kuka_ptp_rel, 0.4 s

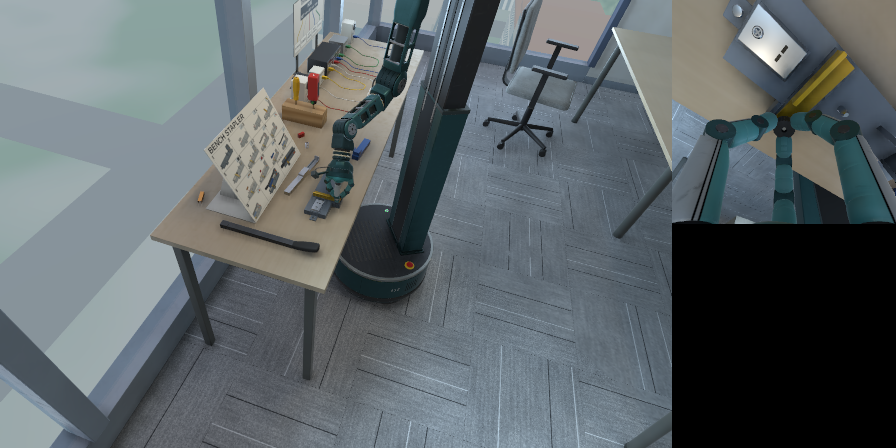R joints -39 3 78 27 -48 136, 337 258 44, -1 0 -100, -33 -94 0, 17, tips 0 -17 152, 15 8 152, -14 8 152. Torso joints 838. Base. Camera 635 1296 1024, -19 -66 -72, -98 21 7

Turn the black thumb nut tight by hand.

PTP_REL {A1 -3.69, A2 -1.12, A3 1.21, A4 -16.12, A5 5.89, A6 26.88}
GRIP(2.0)
